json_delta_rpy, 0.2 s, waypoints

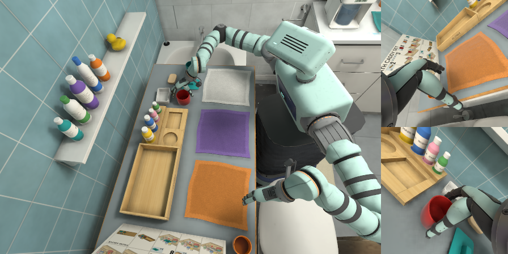R 603 -213 845, 3 14 -99, 98 -19 0, 81, tips 13 -11 103, 18 89 104, 3 89 105. L 415 377 943, 0 0 -100, -100 0 0, 81, tips 13 10 103, 18 -89 104, 3 -89 105. Base. Camera 588 478 1693, 1 -50 -86, -98 18 -11

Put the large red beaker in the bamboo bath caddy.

{"right": {"position": {"x": -0.2, "y": 0.5, "z": -1.6}, "thumb": {"thumb_x": 0.1, "thumb_y": 0.5, "thumb_z": 0.1}, "index": {"index_x": -0.1, "index_y": 0.2, "index_z": -0.1}, "middle": {"middle_x": 0.1, "middle_y": 0.2, "middle_z": 0.0}}, "left": {"position": {"x": -0.2, "y": 0.0, "z": 0.0}}, "base": {"forward": -0.1, "left": 0.0, "turn_left": 0.0}}
